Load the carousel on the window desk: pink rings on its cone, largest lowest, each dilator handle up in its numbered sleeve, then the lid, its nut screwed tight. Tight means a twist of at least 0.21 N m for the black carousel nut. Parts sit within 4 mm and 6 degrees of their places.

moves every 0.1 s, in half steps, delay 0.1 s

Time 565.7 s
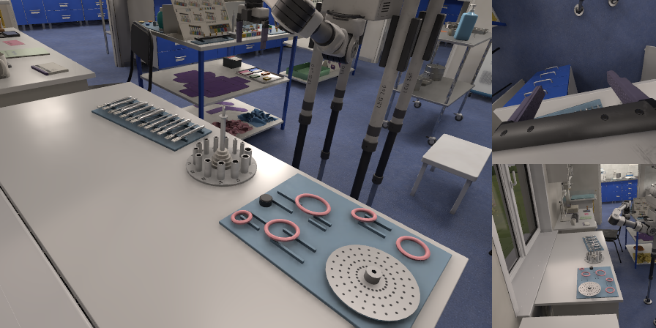C532 R509573570501600501572500431110e533529483

hold
R502500496500496500500
R504500491501492498500
R510502471504476497500
R517502448506456496500
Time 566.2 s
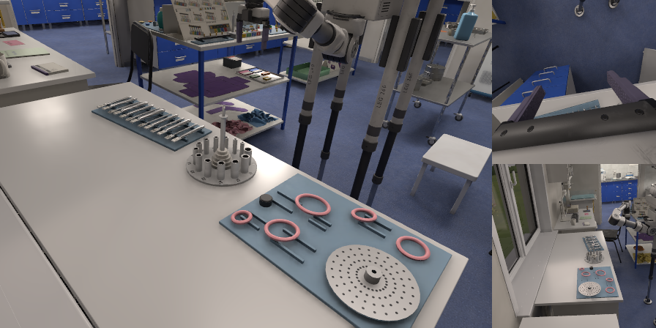C532 R510573567502600502578500437110e536530481

R527502424509442496500
R532504409512432495500
R533506398513428496500
R534504396515426496500
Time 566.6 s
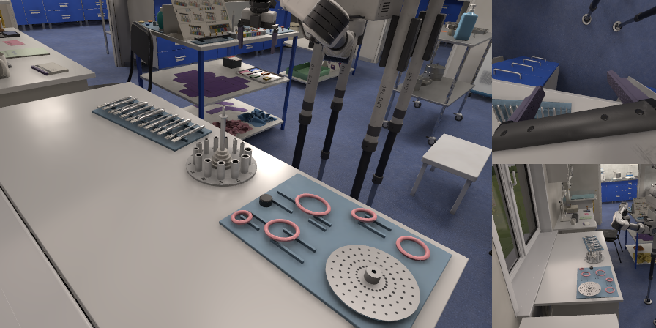C532 R516574549502599511598500479110e560535466

R532504395513426500500
R532504395513426502500
R529504396513428502500
R529504396512428504500
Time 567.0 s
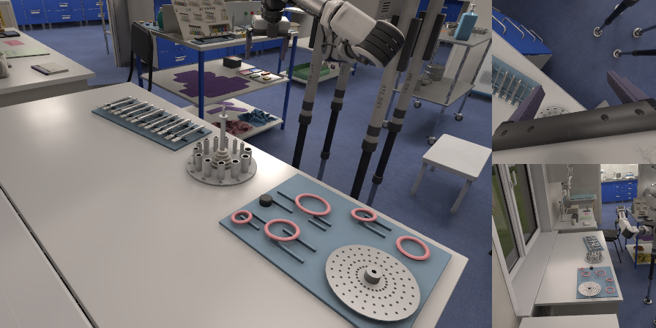C532 R522574527493598520594500533110e593544460

R530504394511426505500
R531504393510426507500
R529504392509428509500
R528504391508428511500
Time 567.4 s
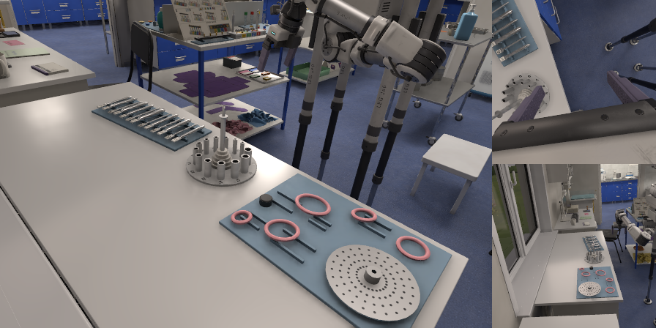C532 R528575504476595520564499577110e621553466

R528502389505426512500e601518553
R529502387503426513500
R529502387500426513500
R529502387500426513500
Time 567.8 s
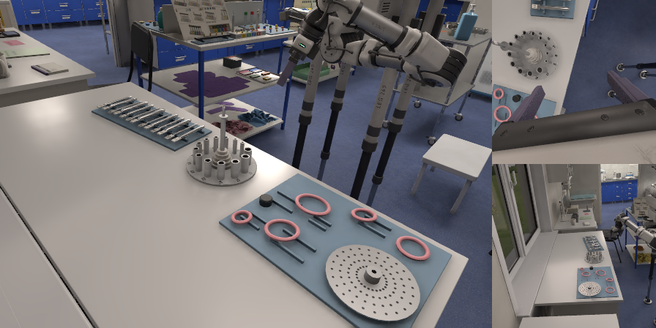C532 R534576480460592506515500599110e640557476

R530502385497428514500
R531502384497428514500
R534502383496426513500
R536502384492426512500
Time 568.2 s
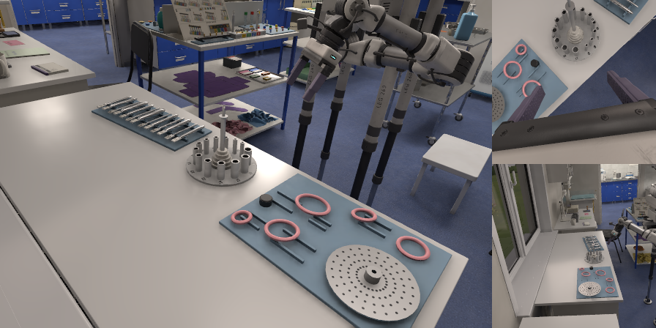C532 R540576456454587482463499593110e650557484

R533502394490430511500
R528500407490436511500
R520500432492450507500
R511498461494470504500
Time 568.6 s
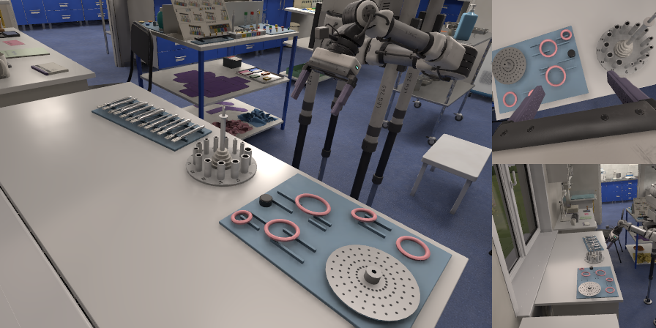C532 R547577436462583459426499567110e652554487

R504500484497486501500
hold
hold
hold
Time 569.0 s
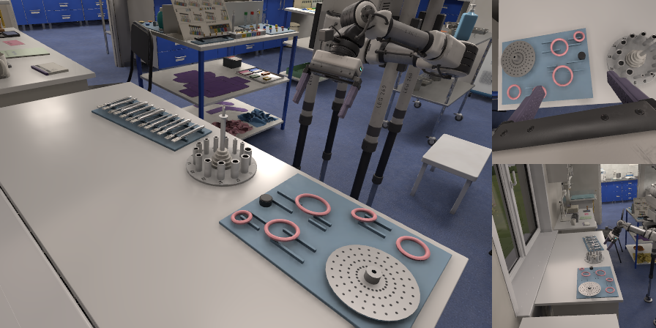C532 R547577434464582455422500562110e651553486

hold
B500501500
B500506500
B500515500
B500525500
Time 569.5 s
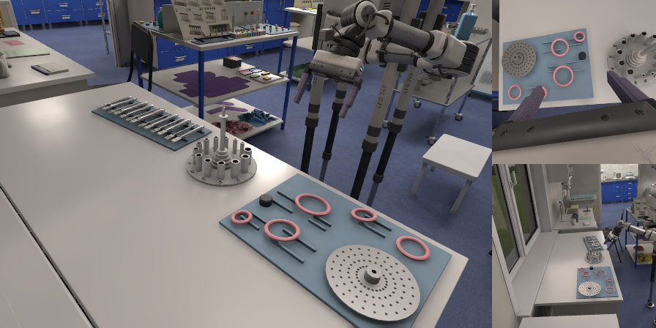C532 R549577433465582455422500562110e653553485

B501531500
B501534500
B501532500
B500527500
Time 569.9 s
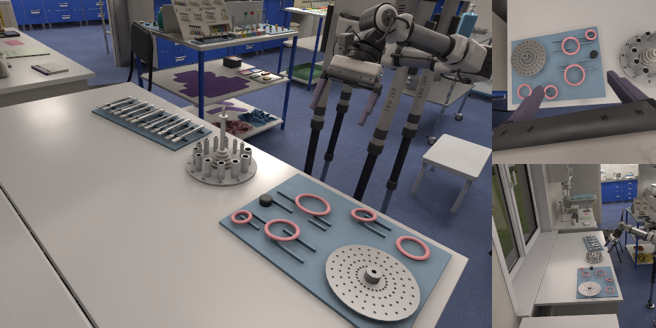C532 R559577423464582455422500562110e663553475

B500518500
B500508500
hold
hold
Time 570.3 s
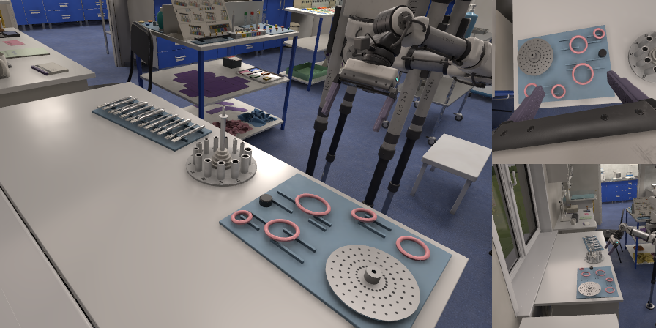C532 R562577419464582455422500562110e666553472

hold
hold
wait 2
R496508498497502501500
R494520495496504503500
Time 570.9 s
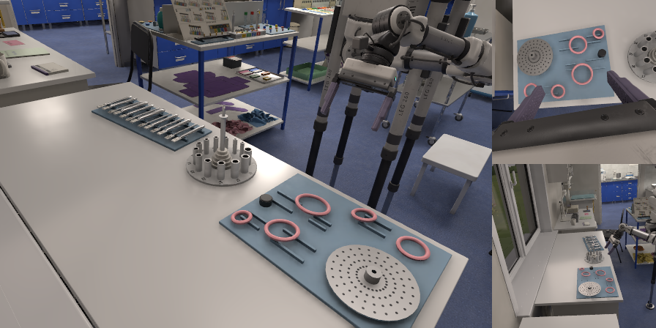C532 R562577420464582455422500562110e666553472

R486548488491508504500
R476576481483512507500
R468598475476520513500
R464608473472524515500
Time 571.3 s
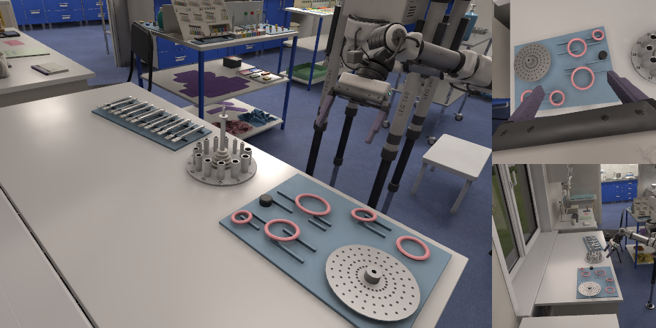C532 R558589417458576451426503568110e667566473

R464610473471524517500
R465604476476522517500
R473590482483518512500
R484574488490510506500
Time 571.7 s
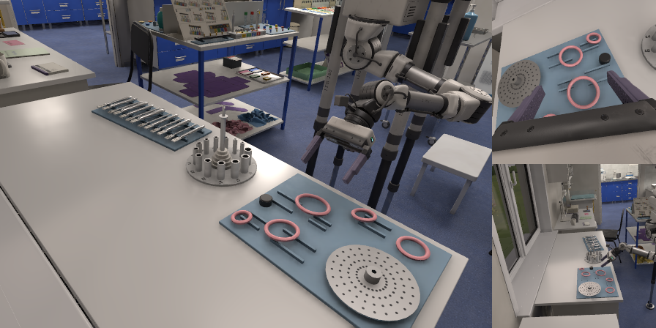C532 R550611412441561447438507578110e668588478

R492550494494504504500
R496528498
R501512498
hold
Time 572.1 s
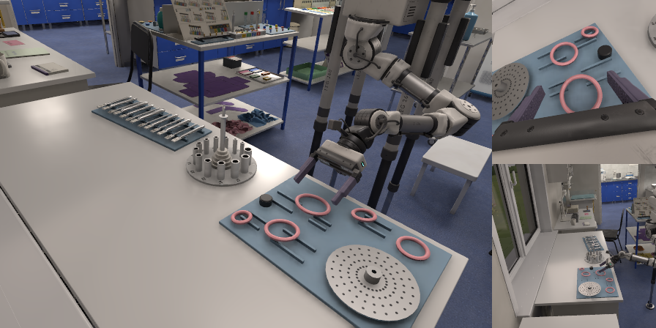C532 R549620411438557447440509580110e667594481

hold
hold
R500504500504500500487
R499508502508500502500
R499520502
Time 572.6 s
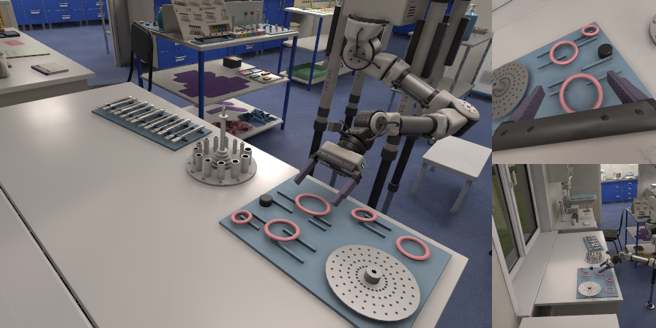C532 R549621410438558448440508580110e667594480

R500532500504500502500
R500538500e499512506
R501536498e497512505
R500526500
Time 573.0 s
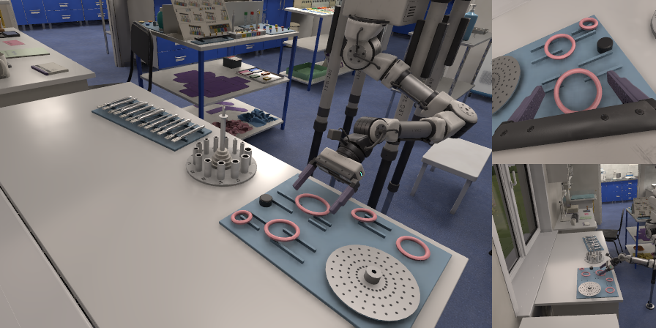C532 R549627411437559449440505580110e666597482

R500514500
hold
hold
hold
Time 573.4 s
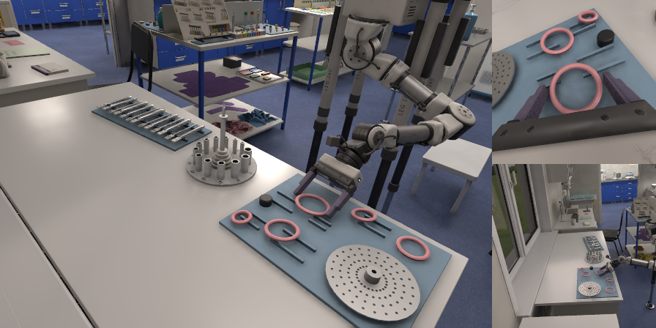C532 R549630411437559449440505580097e666598482

hold
hold
R500502500500500500488
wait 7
R500484500
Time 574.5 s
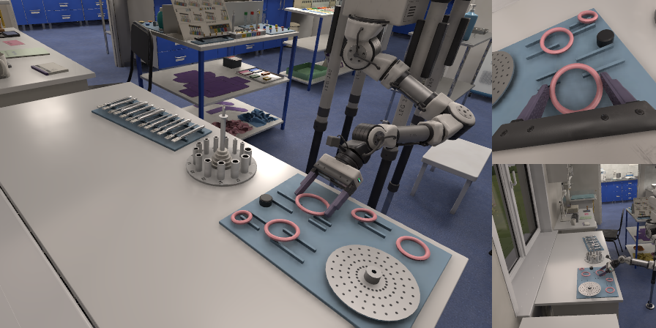C532 R549630411437559449440504580089e666598482

R500460500
R498418499
R495384502501498498500
R479368514504488497500e487422449
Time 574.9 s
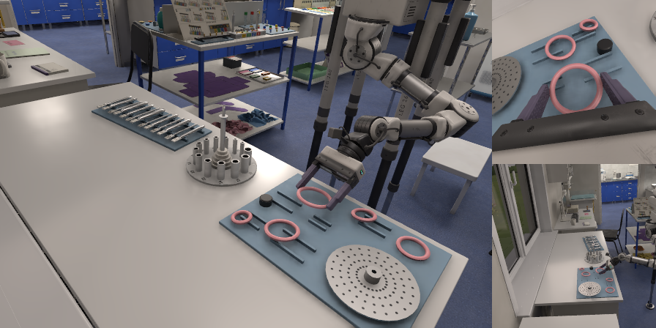C532 R549618410437559449440505580089e667590478

R458374530509478496500
R431402548514464494500
R408430564517454493500
R395452573514460494500
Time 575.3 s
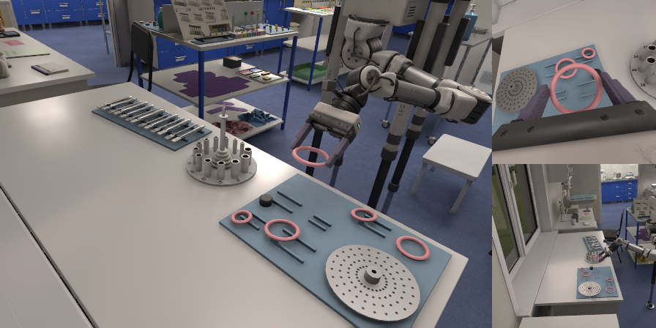C532 R538595418450566444426501567089e651574459

R392460578511474496500
R394464579505486498500
R394466579
R392468578
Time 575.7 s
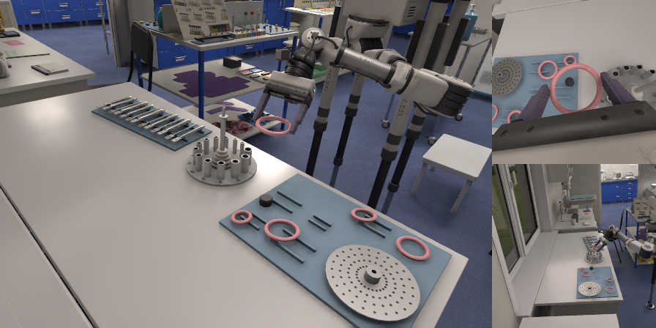C532 R516586435463571441415500553089e620564445

R393468576499502502500
R403474570
R419484560
R447498539
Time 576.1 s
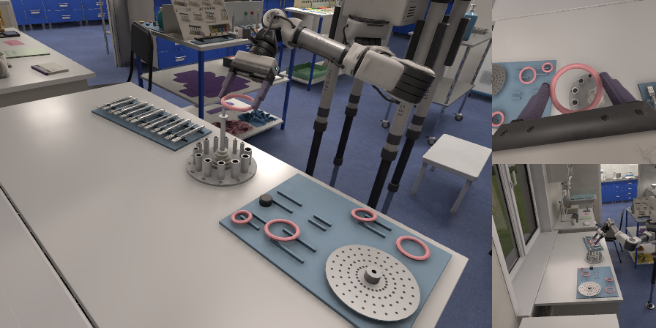C532 R495581450462571440416500554089e593557444

R475506519
R493508505
hold
hold
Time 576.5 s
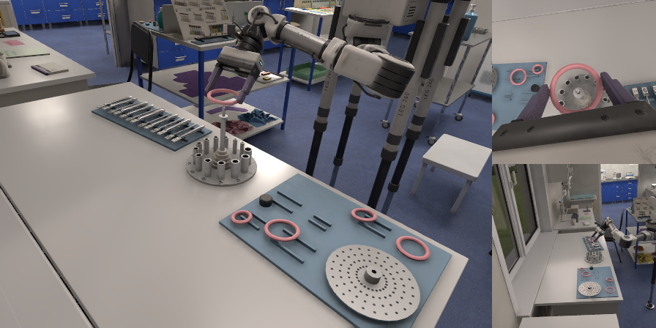C532 R490582454462571440416500554089e589557444

R500502500
hold
hold
R500510500
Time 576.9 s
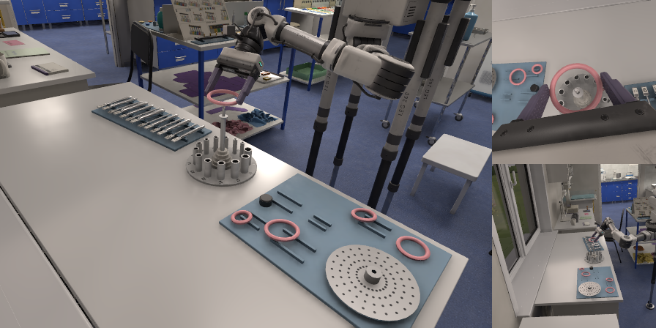C532 R490582454462571441416500554089e589557444

R502524501
R502558501
R500590500
R499614497500498500500
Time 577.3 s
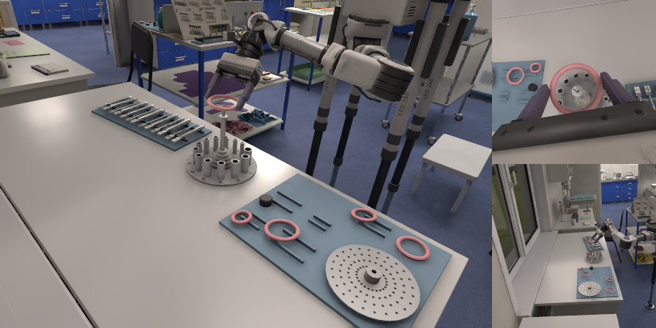C532 R490590454462571441416500554089e590563444

R498624499
R500622500
R502610501
R502584501
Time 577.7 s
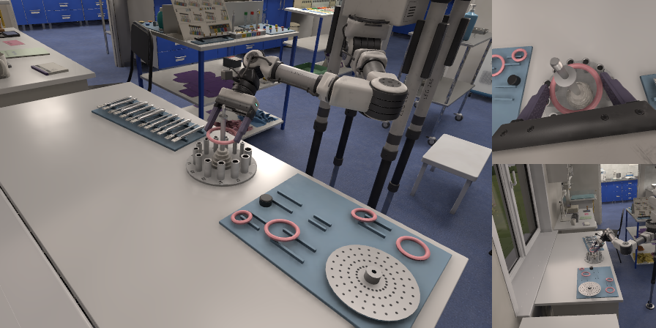C532 R490616454462571440415500553089e591575445

R500560500e504520502
R500534500e502508501
R500516500
hold
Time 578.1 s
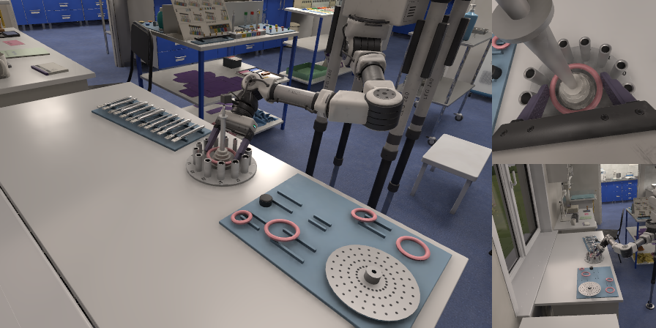C532 R490626454462571440415500553089e591578445

hold
hold
R500502500502500501510
R500502500502500501505
hold
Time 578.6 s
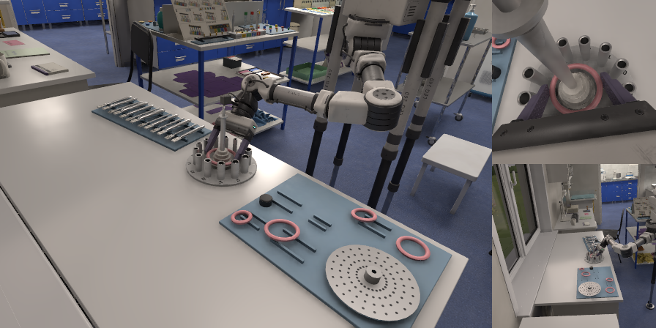C532 R490627454463571441416500553089e591578445

hold
R502502501
hold
hold
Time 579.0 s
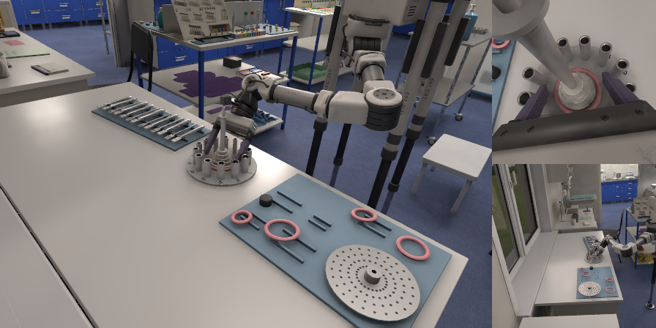C532 R490627454463571441416500554094e591578445

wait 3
R504494509
R510480516
R516446526
R518412522499496502500
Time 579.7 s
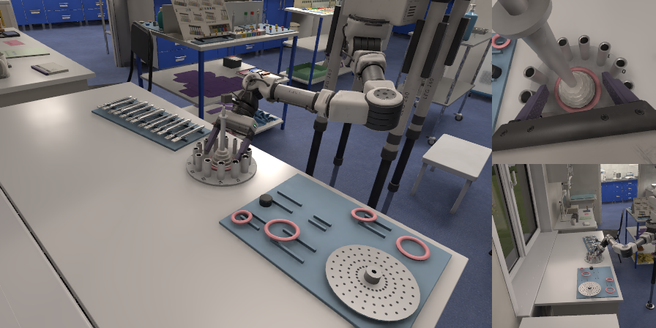C532 R492624456462572441416500554094e592576445

R502392483497492501500
R482390437497488501500
R468398403499484502500
R461408389499480502500
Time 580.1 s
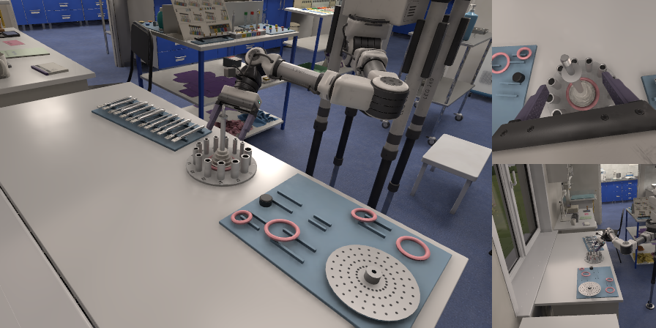C532 R491602450466570438412500548094e590566444

R460416382496474503500
R464420379495470502500
R480432374492464503500
R504446370492458503500
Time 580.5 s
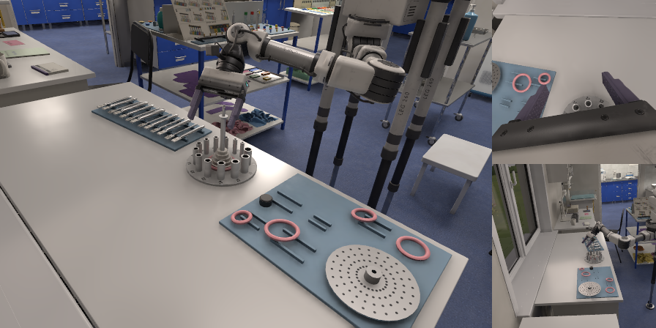C532 R483585425478569431405500530094e582557446

R547470378492454503500
R586490395490454502500e523468498
R617516413491456500500e557474493
R630534431493462501500e573476492
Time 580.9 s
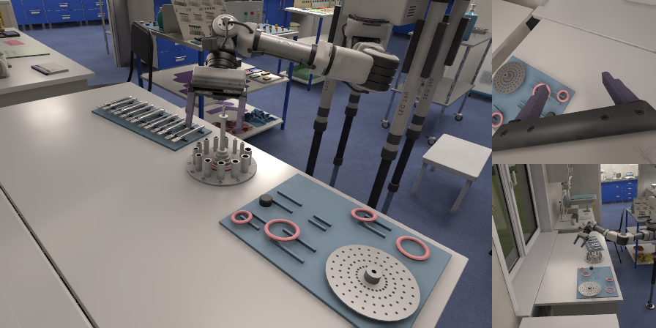C532 R494580400501564423400500498094e585551445

R630558444494470499500e582494492
R622574451496478498500e581514494
R602598461498484499500
R580616470498488499500
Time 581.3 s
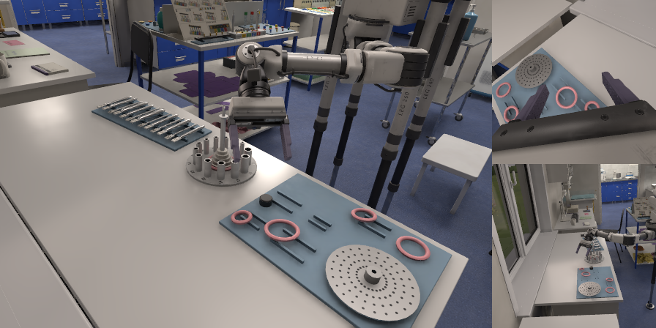C532 R521593388517562423402499478094e602554444

R546624483
R519616494
R503582499
R499542502
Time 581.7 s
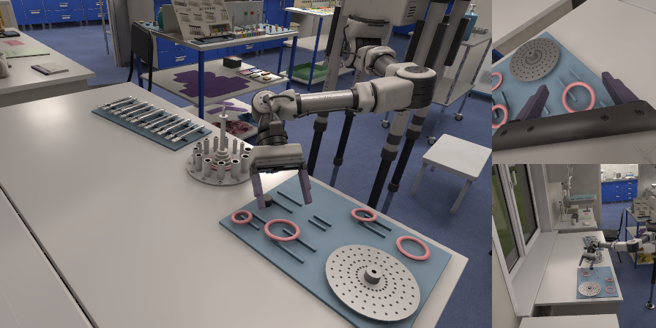C532 R529618385520561423403500474094e605565444

R499514502
R500504500
hold
hold
